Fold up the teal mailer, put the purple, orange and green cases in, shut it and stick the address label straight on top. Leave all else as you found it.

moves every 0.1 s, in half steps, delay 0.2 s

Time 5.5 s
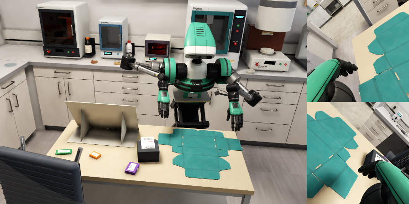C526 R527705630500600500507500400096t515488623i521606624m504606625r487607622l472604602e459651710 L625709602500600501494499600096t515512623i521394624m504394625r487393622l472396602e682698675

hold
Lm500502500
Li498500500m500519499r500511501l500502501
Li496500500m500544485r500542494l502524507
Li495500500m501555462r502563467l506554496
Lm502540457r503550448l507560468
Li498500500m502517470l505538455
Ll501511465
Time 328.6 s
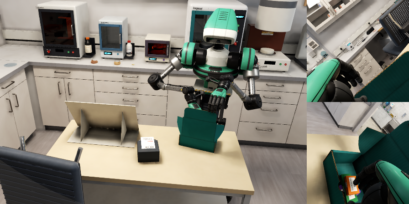C526 R577717614502599488539488409028t515523625i521567626m504565626r488567622l472568609e511686705 L587675581479591464545542579028t515475624i521431625m504431625r488431622l472429609e670692645

R499502510494534498500t500503499i500499499m500499499
R499502510494534498500t500502500i500502500m500501500
R499502508494532498500m500501500
R499502508494532498500
R499502508494534498500
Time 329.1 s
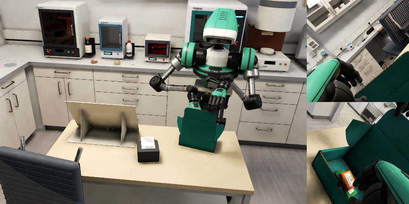C526 R577717616500599483509483402020t515529624i521564625m504564625r488566622l472567609e516691709 L587675581479591464545542579028t515475624i521431625m504431625r488431622l472429609e670692645

R501502509494532498500
R501500504496520499500
R501500503
hold
hold
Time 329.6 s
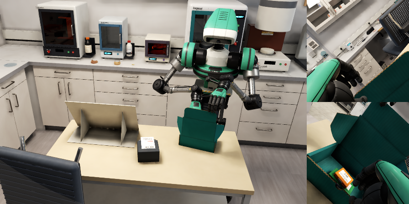C526 R576718618498598479485479403020t515529624i521564625m504564625r488566622l472567609e520696710 L587675581479591464545542579028t515475624i521431625m504431625r488431622l472429609e670692645

R498518499r500496500l500497500e495496502
R496536501t500508498i500496499m500498499
R493544502501500503500t500501500i500499500m500498500r500498500
R495542502t500505499i500498500r500499500
R497528501500500500500t501515496i500492498m500496499
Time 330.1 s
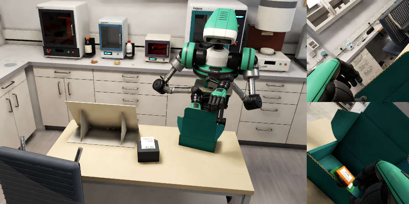C526 R576722618498598479486479403015t515533623i521563625m504563625r488562622l472565609e520696711 L587675580479591464545542579028t515475624i521431625m504431625r488431622l472429609e670692645

Rt500499500i500501500m500500501
Rt501506498i500496499m500497499r500496500l500495500
Rt499491503i500503502m500501501r499500500l500499500
Rt499495502i500501501m500498500r500498500l501497500
Rt499498502i500498501m500496501r500495500l501494500
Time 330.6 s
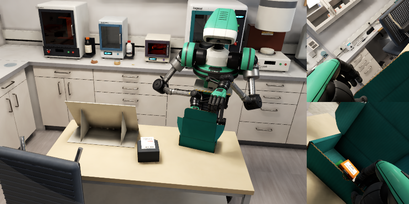C526 R575727618497598479486479403006t516539622i521559624m504560625r488560622l472562609e520696712 L587675580479591464545542579028t515475624i521431625m504431625r488431622l472429609e670692645

Rt500503501i500495500m500495500r500495500l500494500
Rt500504500i500494500m500495500r500495500l500494500
Rt500505500i500494500m500494500r500495500l500496500
Rt500505500i500499500m500495500
Ri500501499
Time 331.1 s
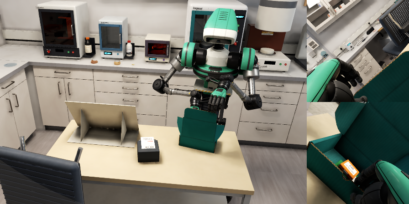C526 R575727618497598479486479403003t515537624i521556626m504555625r488555622l472555610e520696712 L587675580479591464545542579028t515475624i521431625m504431625r488431622l472429609e670692645

Rt501512496i499490497m500497498r500495500l500496500
Rt503524488i499483493m501493495
Rt505534481i498477490m501490494
Ri498479490r501494497
Ri497479490r501493497l500499500
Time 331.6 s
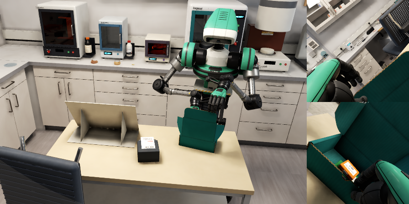C526 R575727618497598480486479403000t516541624i522554626m504552625r487549623l472550610e520696712 L587675580479591464545542579028t515475624i521431625m504431625r488431622l472429609e670692645

Rt503532482
hold
hold
R500506500
R500522500
